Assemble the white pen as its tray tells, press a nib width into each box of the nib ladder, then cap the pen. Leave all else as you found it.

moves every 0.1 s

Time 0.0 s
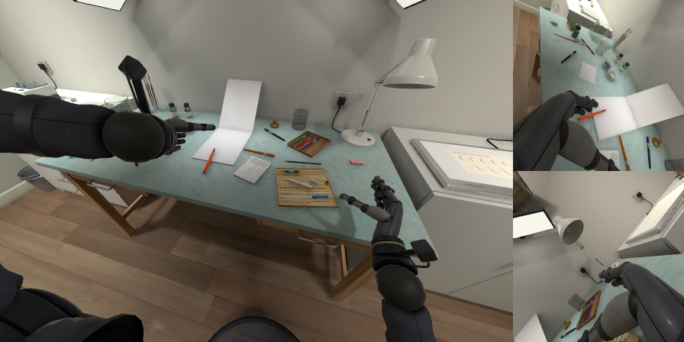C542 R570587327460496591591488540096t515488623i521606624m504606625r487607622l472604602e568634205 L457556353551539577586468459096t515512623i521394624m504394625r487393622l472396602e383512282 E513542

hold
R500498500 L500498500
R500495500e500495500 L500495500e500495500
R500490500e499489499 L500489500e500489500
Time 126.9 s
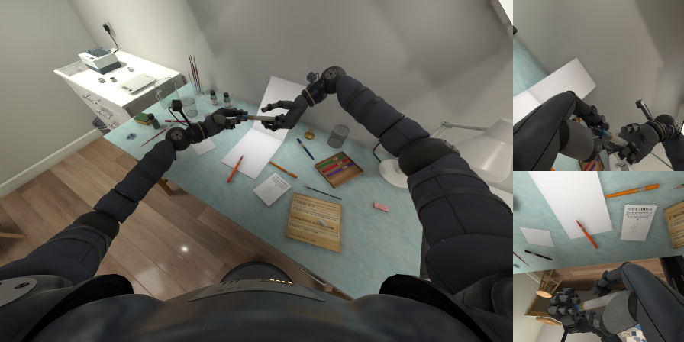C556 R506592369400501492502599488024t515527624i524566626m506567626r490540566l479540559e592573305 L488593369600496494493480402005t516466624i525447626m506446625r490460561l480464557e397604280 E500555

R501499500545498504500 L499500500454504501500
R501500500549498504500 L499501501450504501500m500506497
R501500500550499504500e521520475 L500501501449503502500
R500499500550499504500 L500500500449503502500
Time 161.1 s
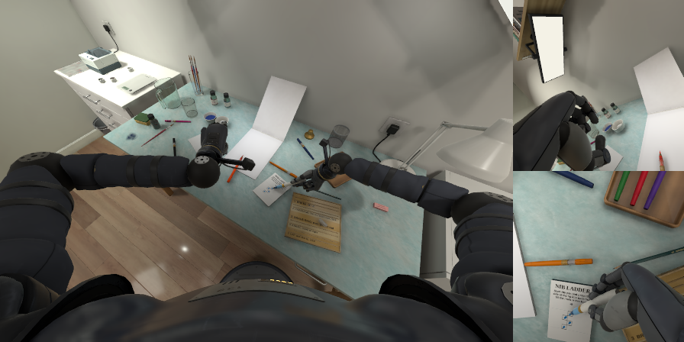C556 R540659344416554498552581527005t515536623i524556625m505557625r491540560l480537556e615584279 L472605353500582557500557418010t517471606i517435608m506457574r490459566l478461560e391573297 E500555

R500494500
R504489500
R509485500
R516482500
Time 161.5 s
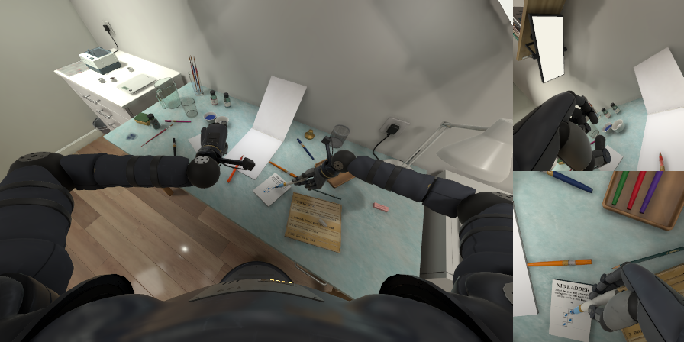C556 R542655344416554499552581527005t515536623i524556625m505557625r491540560l480537556e617582278 L472605353500582557500557418010t517471606i517435608m506457574r490459566l478461560e391573297 E500555

R522481500
R526482499
R528484498
R529486497
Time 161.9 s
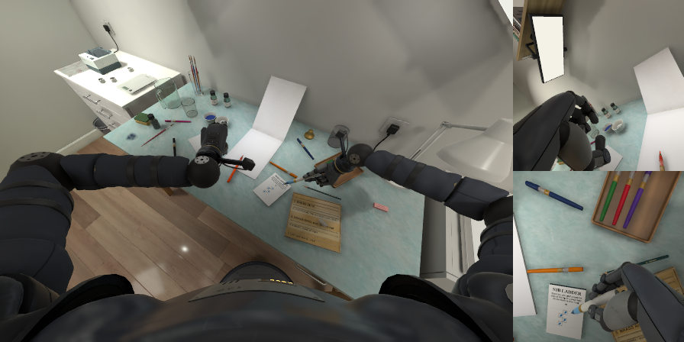C556 R552647343416554499552581527005t515536623i524556625m505557625r491540560l480537556e623577273 L472605353500582557500557418010t517471606i517435608m506457574r490459566l478461560e391573297 E500555

R527487497
R516492498
R505497499
hold
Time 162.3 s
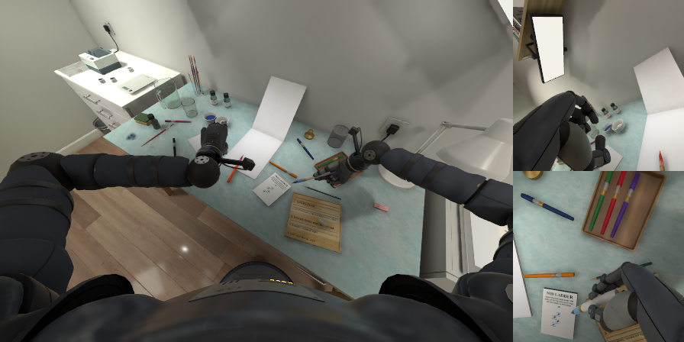C556 R559644342416554499552581527005t515536623i524556625m505557625r491540560l480537556e626573269 L472605353500582557500557418010t517471606i517435608m506457574r490459566l478461560e391573297 E500555

hold
hold
hold
R491495495504499506500 L494511493494505499500
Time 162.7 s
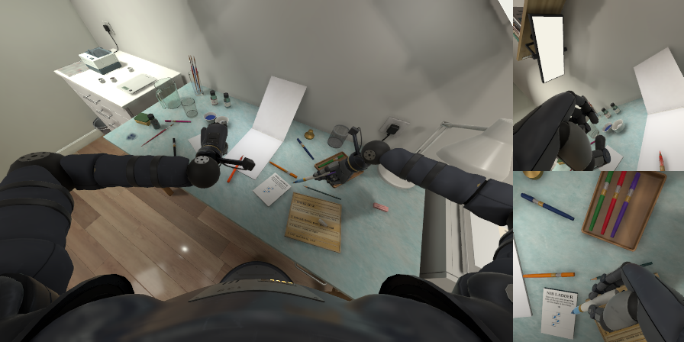C556 R559644342415553499551582528005t515536623i524556625m505557625r491540560l480537556e626573269 L472605353501582557499557418010t517471606i517435608m506457574r490459566l478461560e391573297 E500555

R481490490508499512500 L488523486488510498500
R477488487509499515500e507497486 L484527482486511497500
R476487487509499515500 L485527481486511497500
R477488489508499515500 L486527482486511497500
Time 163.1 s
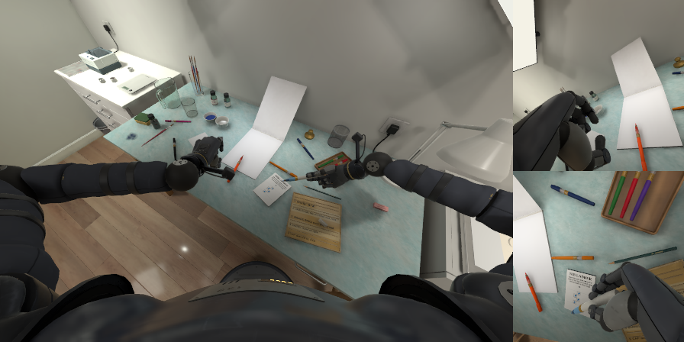C556 R549638338406534503532586540005t515536623i524556625m505557625r491540560l480537556e629573264 L466618345511592538487539409010t517471606i517435608m506457574r490459566l478461560e380571288 E500555

R478489489508499516500 L487527484486512497500
R478489489509499516500 L487527484486511497500e483487480
R476488488509498515500 L487528483486511498500
R475488488509498515500 L486527483486511498500
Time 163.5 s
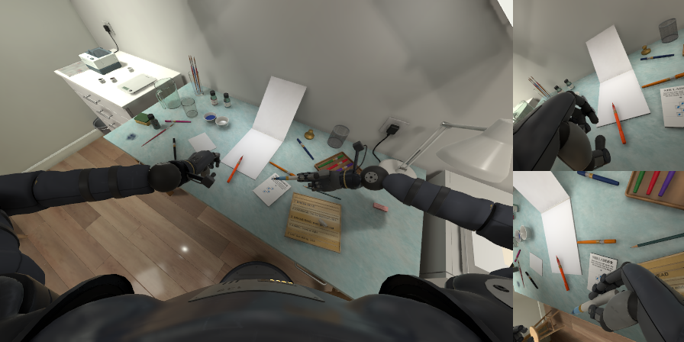C556 R538632333401511503512585551005t515536623i524556625m505557625r491540560l480537556e629576259 L461630337519597515472520406010t517471606i517435608m506457574r490459566l478461560e373566279 E500555

R476489489509499515500 L486528484486512497500
R476489489508499515500 L487527484486512497500
R478489490508499514500 L488525485487510498500
R486493494505499509500 L493516491492506499500
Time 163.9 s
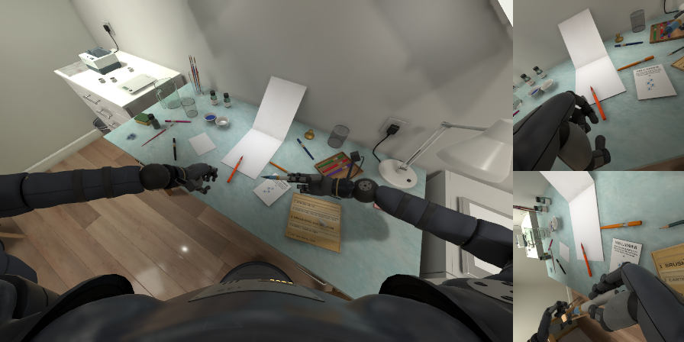C556 R529627329400492503495580560005t515536623i524556625m505557625r491540560l480537556e627584254 L456640330523597495459505409010t517471606i517435608m506457574r490459566l478461560e370562275 E500555

R495497498502500504500
hold
hold
B500500499
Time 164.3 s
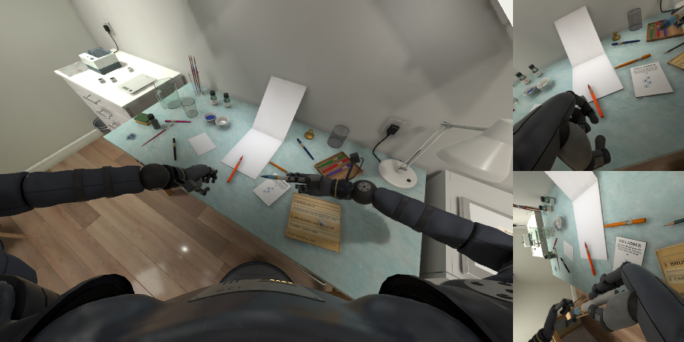C556 R528626328401489502493578562005t515536623i524556625m505557625r491540560l480537556e626586253 L456642329523597492457503410010t517471606i517435608m506457574r490459566l478461560e370562275 E500555

B500500489
B500500471
R502501499 B500500454
B500500449
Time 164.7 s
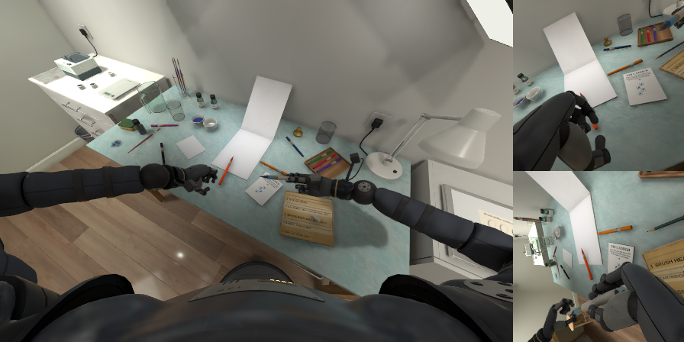C556 R529626328401489502493579562005t515536623i524556625m505557625r491540560l480537556e625586256 L456642329523597492457503410010t517471606i517435608m506457574r490459566l478461560e369562272 E500555

L502499500 B500500456
R500499500 B500500473
R498499500 B500500490
R497499500 L497501499
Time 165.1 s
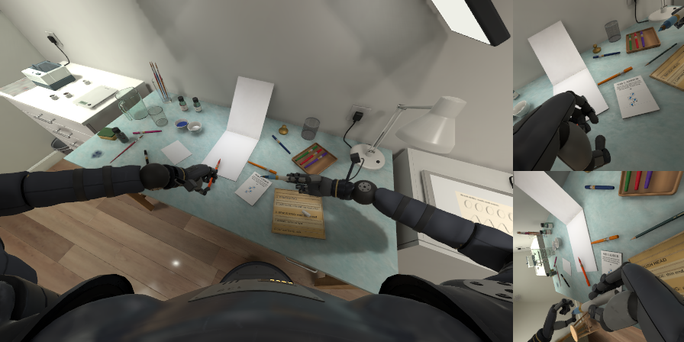C556 R528626328401489502493578562005t515536623i524556625m505557625r491540560l480537556e626586253 L456641329523597492457503410010t517471606i517435608m506457574r490459566l478461560e370562275 E500555

B500500499
B500500496
B500500493
B500500491
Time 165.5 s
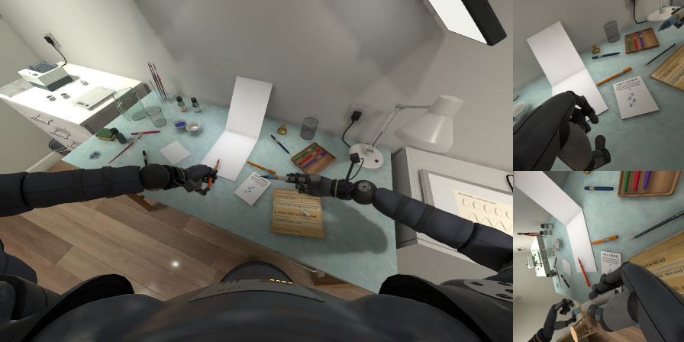C556 R528626328401489502492578562005t515536623i524556625m505557625r491540560l480537556e626586253 L455642329523597492457503410010t517471606i517435608m506457574r490459566l478461560e369562275 E500555

B500500490
B500500489
B500500488
R500500500 B500500486
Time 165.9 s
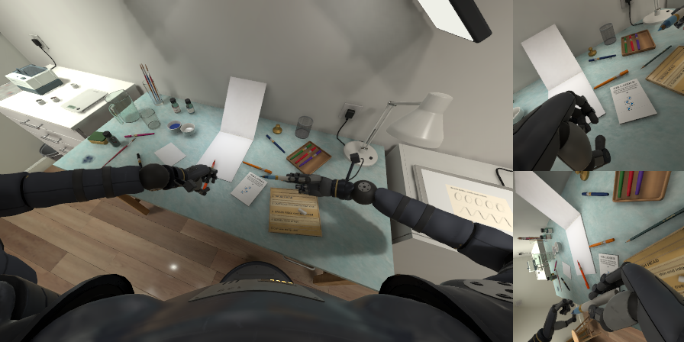C556 R528626328401489502493578562005t515536623i524556625m505557625r491540560l480537556e626586253 L456642329523597492457503410010t517471606i517435608m506457574r490459566l478461560e370562275 E500555

B500500485
B500500484
B500500484
B500500483
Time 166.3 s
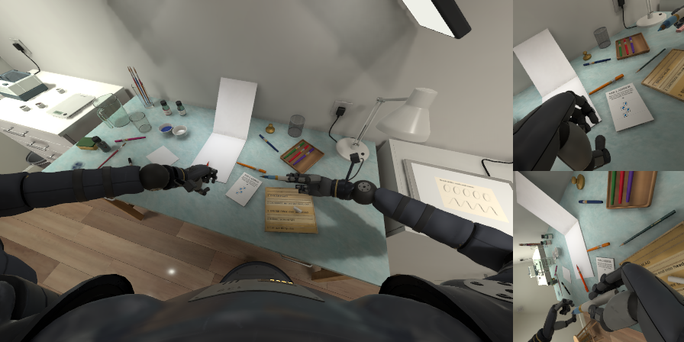C556 R528626328401489502493578562005t515536623i524556625m505557625r491540560l480537556e626587253 L456642329523597492457503410010t517471606i517435608m506457574r490459566l478461560e370562275 E500555

B500500483
B500500482
B500500482
B500500482
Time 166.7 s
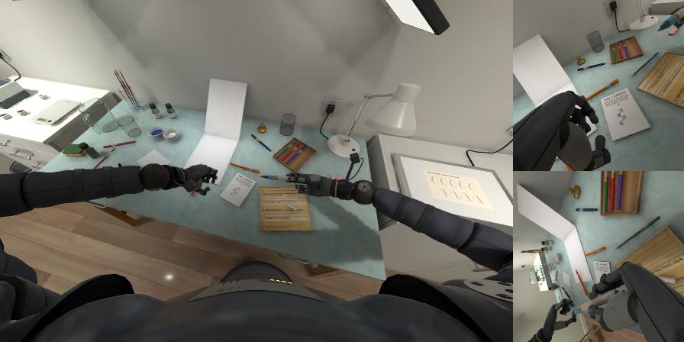C556 R528626328401489502493578562005t515536623i524556625m505557625r491540560l480537556e626587254 L456642329523597492457503410010t517471606i517435608m506457574r490459566l478461560e369562274 E500555

B500500483
B500500483
B500500484
B500500484
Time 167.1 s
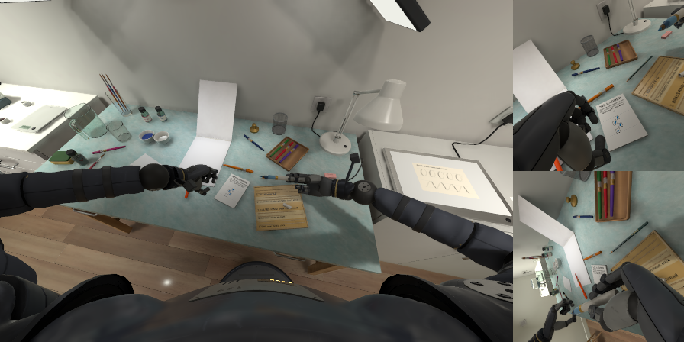C556 R528626328401489502493578562005t515536623i524556625m505557625r491540560l480537556e626587253 L456642329523597492457503410010t517471606i517435608m506457574r490459566l478461560e370562275 E500555

B500500485
B500500486
B500500488
B500500489
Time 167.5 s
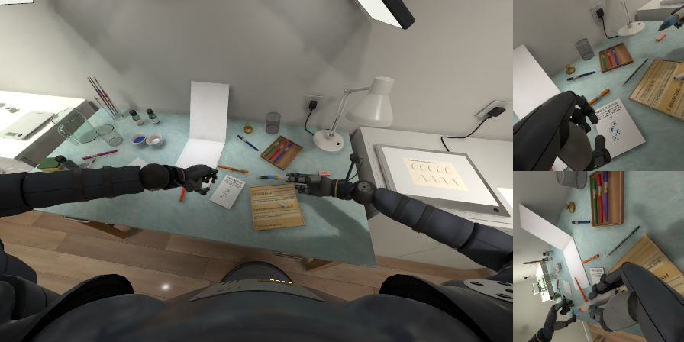C556 R528626328401489502493578562005t515536623i524556625m505557625r491540560l480537556e626587254 L456642329523597492457503410010t517471606i517435608m506457574r490459566l478461560e370562275 E500555

B500500490
B500500491
B500500493
B500500495
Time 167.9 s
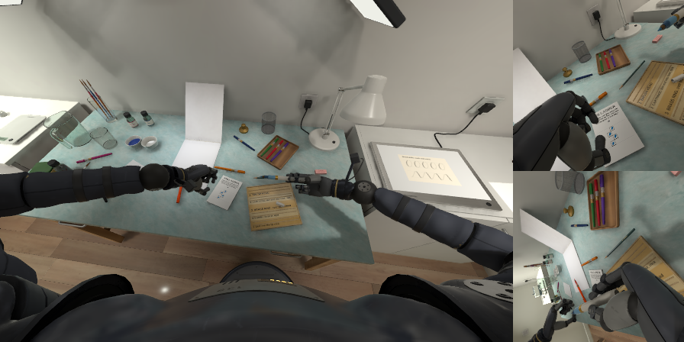C556 R528626328401489502493578562005t515536623i524556625m505557625r491540560l480537556e626587253 L456642329523597492457503410010t517471606i517435608m506457574r490459566l478461560e370562275 E500555

B500500497
hold
B500500499
hold
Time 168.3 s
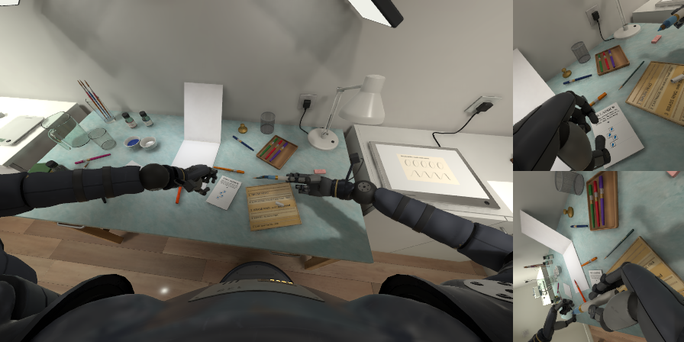C556 R528626328401489502493578562005t515536623i524556625m505557625r491540560l480537556e626587253 L456642329523597492457503410010t517471606i517435608m506457574r490459566l478461560e370562275 E500555

B500500499
B500500498
B500500497
B500500497
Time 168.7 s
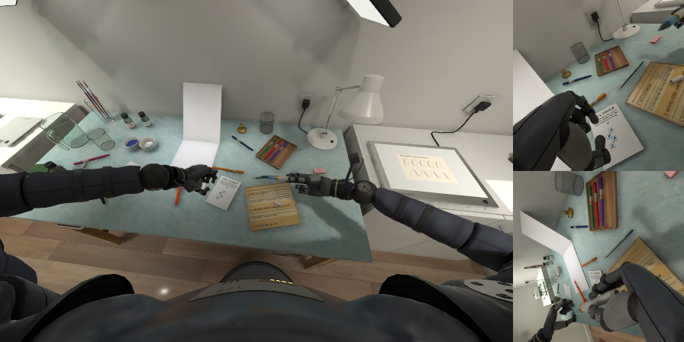C556 R528626328401489502493578562005t515536623i524556625m505557625r491540560l480537556e626587253 L456642329523597492457503410010t517471606i517435608m506457574r490459566l478461560e370562275 E500555

B500500496
B500500496
B500500495
B500500495
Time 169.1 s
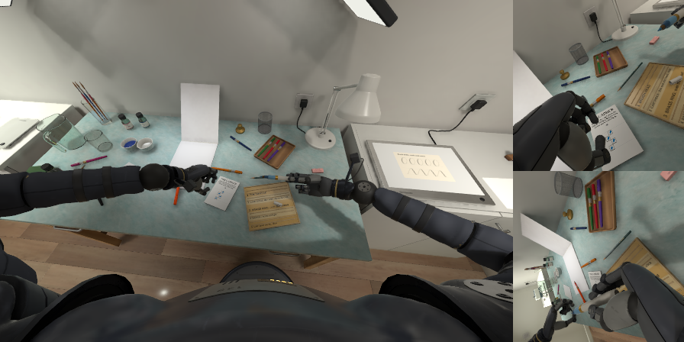C556 R528626328401489502493578562005t515536623i524556625m505557625r491540560l480537556e626587253 L456642329523597492457503410010t517471606i517435608m506457574r490459566l478461560e370562275 E500555

B500500494
B500500494
B500500493
B500500493
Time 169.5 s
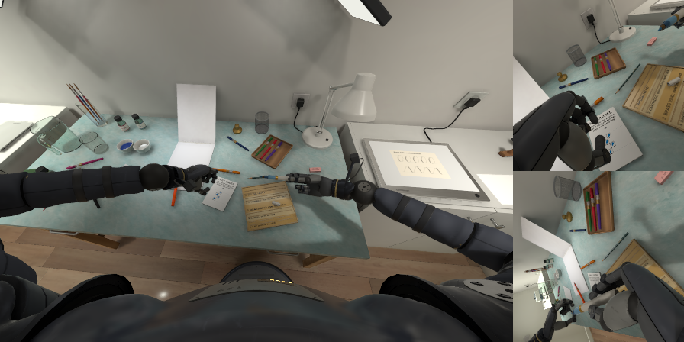C556 R528626328401489502493578562005t515536623i524556625m505557625r491540560l480537556e626587253 L456642329523597492457503410010t517471606i517435608m506457574r490459566l478461560e370562275 E500555

B500500493
B500500492
B500500492
B500500492
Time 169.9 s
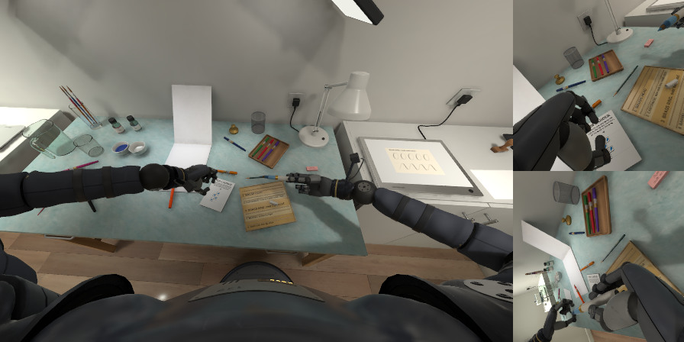C556 R528626328401489502493578562005t515536623i524556625m505557625r491540560l480537556e626587253 L456642329523597492457503410010t517471606i517435608m506457574r490459566l478461560e370562275 E500555

B500500492
B500500491
B500500491
B500500491
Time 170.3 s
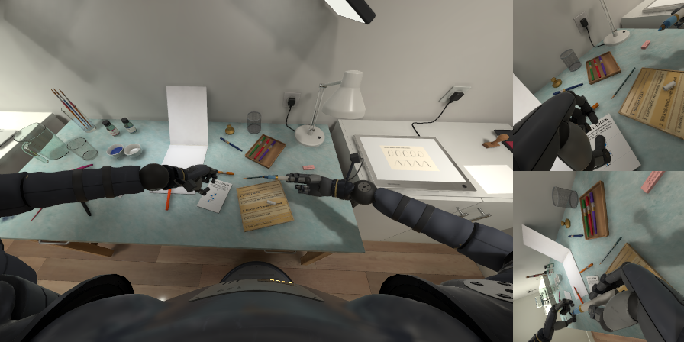C556 R528626328401489502493578562005t515536623i524556625m505557625r491540560l480537556e626587253 L456642329523597492457503410010t517471606i517435608m506457574r490459566l478461560e370562275 E500555

B500500491
B500500491
B500500491
B500500491
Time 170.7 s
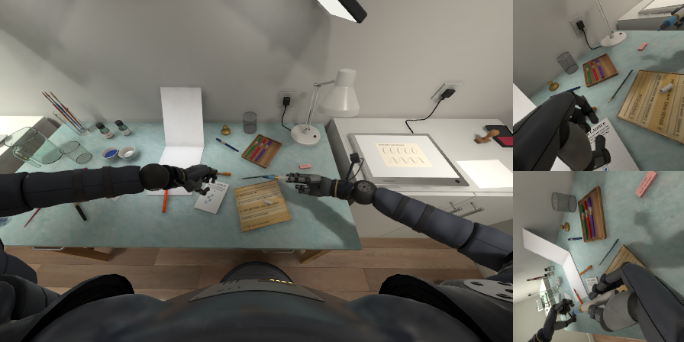C556 R528626328401489502493578562005t515536623i524556625m505557625r491540560l480537556e626587254 L456642329523597492457503410010t517471606i517435608m506457574r490459566l478461560e370562275 E500555

B500500491
B500500491
B500500491
B500500491
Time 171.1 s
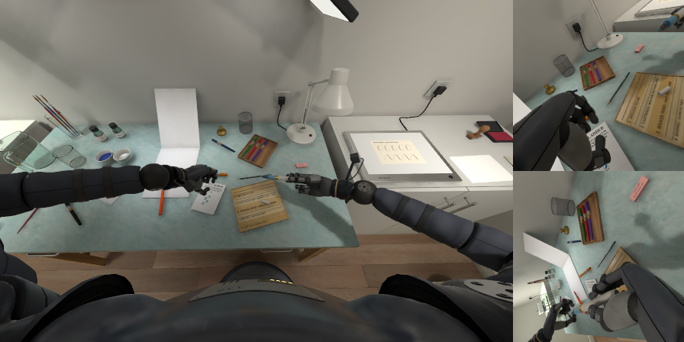C556 R528626328401489502493578562005t515536623i524556625m505557625r491540560l480537556e626587253 L456642329523597492457503410010t517471606i517435608m506457574r490459566l478461560e370562275 E500555

B500500492
B500500493
B500500493
B500500493
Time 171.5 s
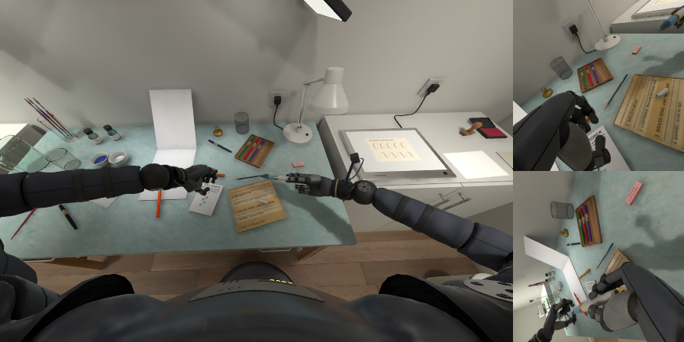C556 R528626328401489502493578562005t515536623i524556625m505557625r491540560l480537556e626587253 L456642329523597492457503410010t517471606i517435608m506457574r490459566l478461560e370562275 E500555

B500500493
B500500494
B500500494
B500500495
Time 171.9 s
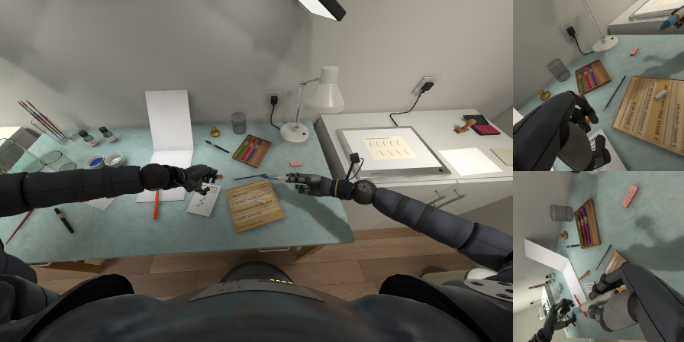C556 R528626328401489502493578562005t515536623i524556625m505557625r491540560l480537556e626587253 L456642329523597492457503410010t517471606i517435608m506457574r490459566l478461560e370562275 E500555

B500500495
B500500496
B500500496
B500500497
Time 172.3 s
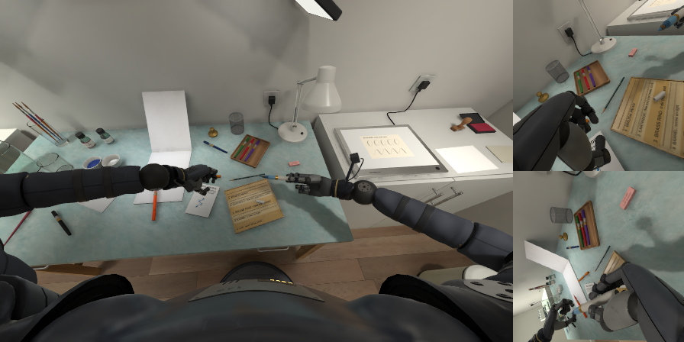C556 R528626328401489502493578562005t515536623i524556625m505557625r491540560l480537556e626587253 L456642329523597492457503410010t517471606i517435608m506457574r490459566l478461560e370562275 E500555

B500500497
hold
hold
hold
B500500495
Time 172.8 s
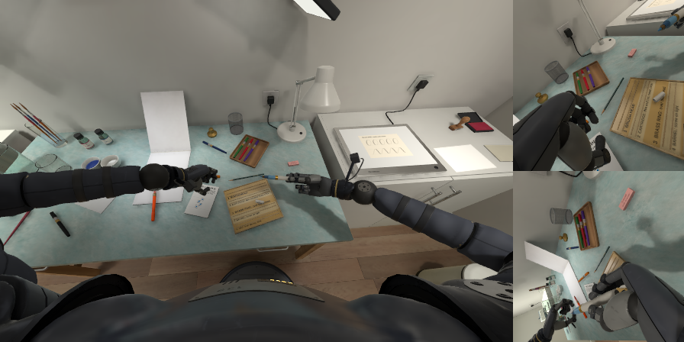C556 R528626328401489502493578562005t515536623i524556625m505557625r491540560l480537556e626587253 L456642329523597492457503410010t517471606i517435608m506457574r490459566l478461560e370562275 E500555

B500500486
B500500480
B500500486
hold
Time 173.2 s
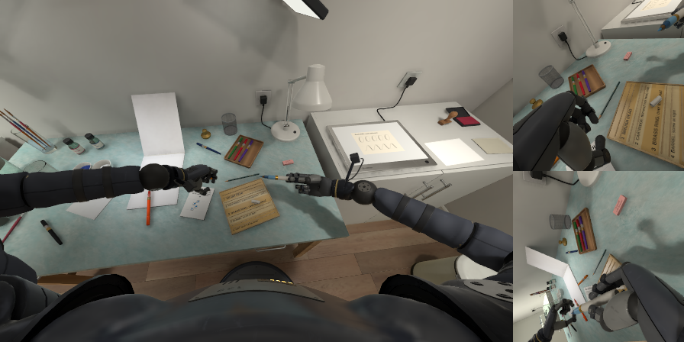C556 R528626328401489502492578562005t515536623i524556625m505557625r491540560l480537556e626586253 L455642329523597492457503410010t517471606i517435608m506457574r490459566l478461560e369562275 E500555

hold
hold
hold
hold
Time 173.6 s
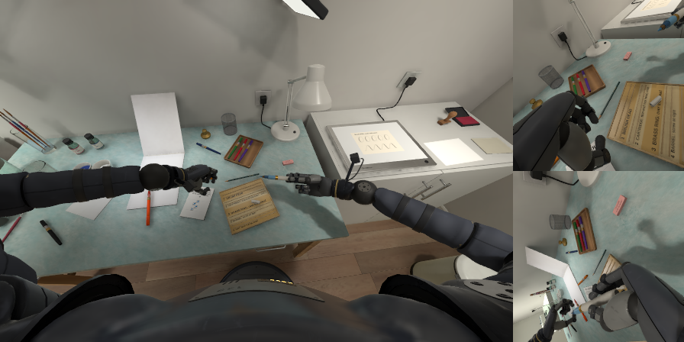C556 R528626328401489502493578562005t515536623i524556625m505557625r491540560l480537556e626587253 L456642329523597492457503410010t517471606i517435608m506457574r490459566l478461560e370562275 E500555

R522498500501500500500 L512503500502513504500
R542497500503500500500 L522506500503526508500
R552497500503500500500 L528507501504531510500
R551497500503500500500 L528507501504531511500e532480544
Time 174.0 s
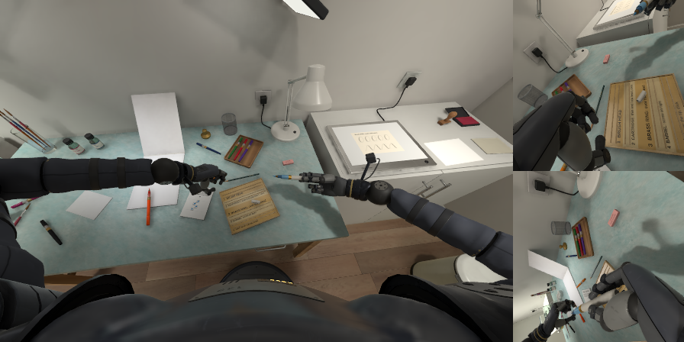C556 R540626328401489502493577563005t515536623i524556625m505557625r491540560l480537556e629583246 L461643329514599490437501423010t517471606i517435608m506457574r490459566l478461560e377559286 E500555

R550496500503501500500e506490480 L526507500504531511500e534480541
R546496500503501500500e502498481 L525507500504531510500e533490533
R529497499 L525508499504531509500e530498527
R510499500 L524508498504531508500e530506523
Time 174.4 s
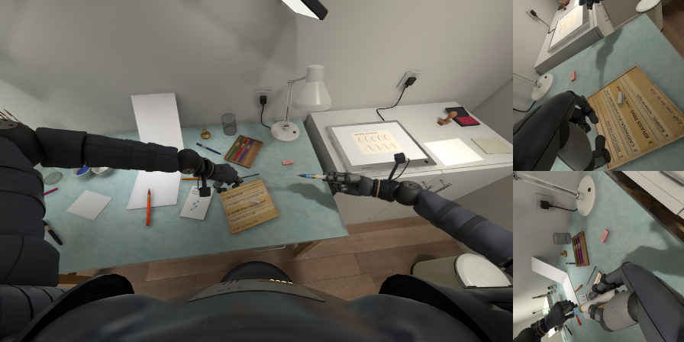C556 R561624328401489503494574567005t515536623i524556625m505557625r491540560l480537556e630581239 L473647329493600496407492464010t517471606i517435608m506457574r490459566l478461560e391554301 E500555

L524507499504532506500e529507520
L523507499503533505500
L521506499503533505500
L521506498504532504500
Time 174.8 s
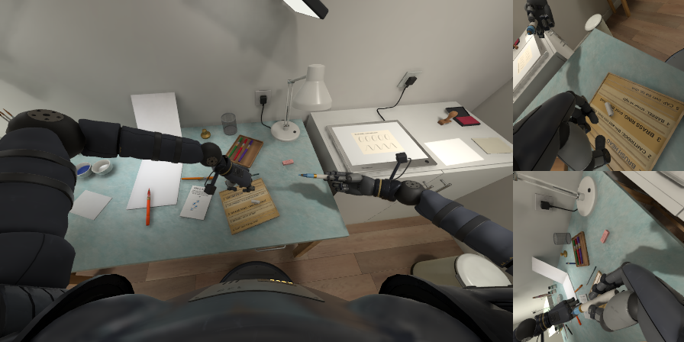C556 R561624328401489503494574567005t515536623i524556625m505557625r491540560l480537556e631580238 L483650329484599506402484510010t517471606i517435608m506457574r490459566l478461560e403557309 E500555

L520506498503532502500
L518506499503533501500
L517506500502533500500e525513508
L516506500502533500500e527511508
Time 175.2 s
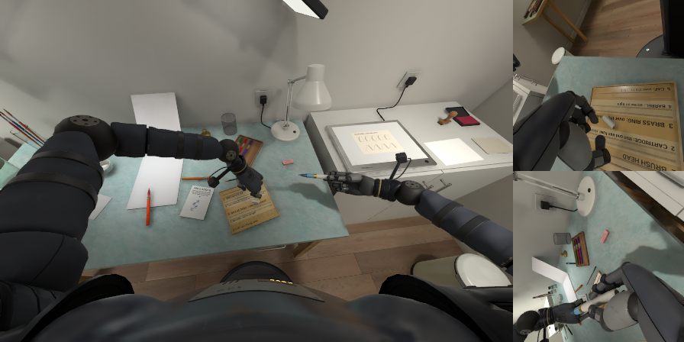C556 R561624328401489503494574567005t515536623i524556625m505557625r491540560l480537556e631580239 L490652329487598516415481549010t517471606i517435608m506457574r490459566l478461560e414563313 E500555

L516506499501533500500e529512507
L516505499501533500500e530512506
L516505500501533500500e531511505
L516506500501533500500e531508504
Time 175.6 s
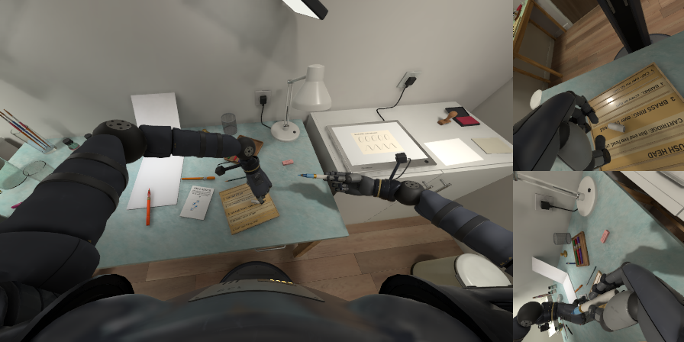C556 R561624328401489503494574567005t515536623i524556625m505557625r491540560l480537556e631581239 L498655329498598522453480586010t517471606i517435608m506457574r490459566l478461560e426568315 E500555

L516506500501533499500e532507503
L516506500501533499500e533506502
L516505501501532500500e535504501
L515505501501530500500
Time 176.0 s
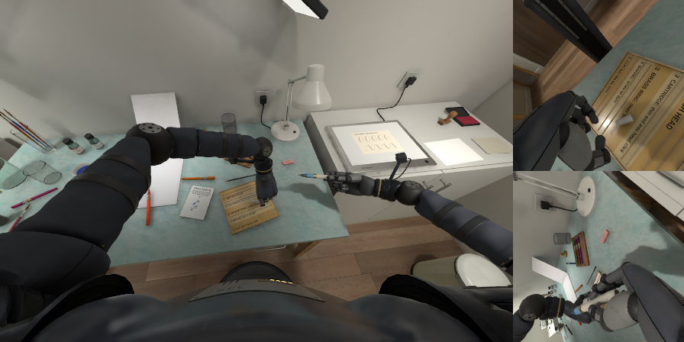C556 R561624328401489503494574567005t515536623i524556625m505557625r491540560l480537556e631581239 L506658329510597521499479598010t517471606i517435608m506457574r490459566l478461560e440570316 E500555

L509503500501519500500
L503501499501507500500
hold
hold
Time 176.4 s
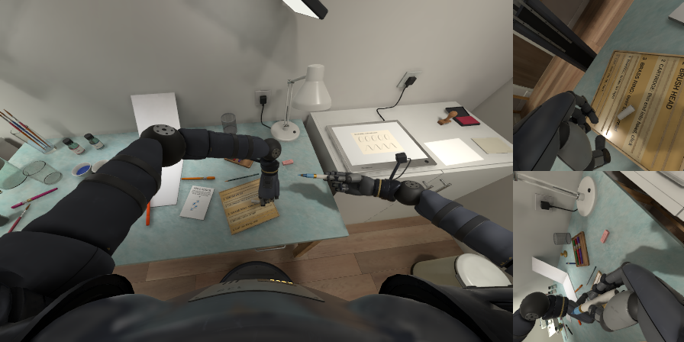C556 R561624328401489503494574567005t515536623i524556625m505557625r491540560l480537556e631581239 L508658329513597520516478596010t517471606i517435608m506457574r490459566l478461560e445571316 E500555

hold
hold
L491511499493499504500t500501500
L482523498487498508500
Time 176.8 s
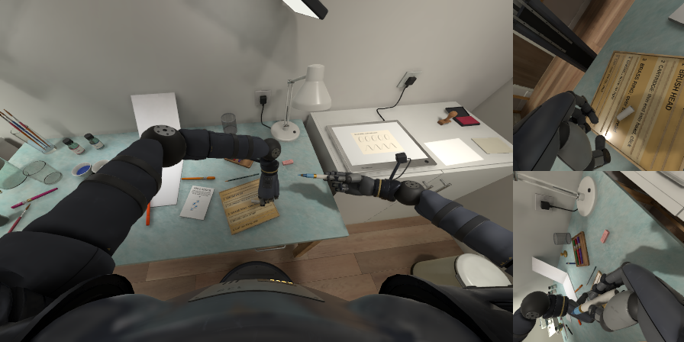C556 R561624328401489503494574567005t515536623i524556625m505557625r491540560l480537556e630581239 L507660329511598517516482597010t517471606i517435608m506457574r490459566l478461560e446573315 E500555

L481527496486498509500e516534487
L485525497489498508500e516535484
L491522497493499505500e515527485
L496517499e511518489
